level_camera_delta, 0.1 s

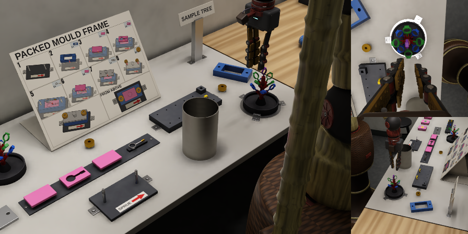R 240 753 1313, 0 100 1, 67 0 -75, 20. Camera 1739, 0 59 81, 100 1 0

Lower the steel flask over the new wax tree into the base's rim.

R469493469499500500540
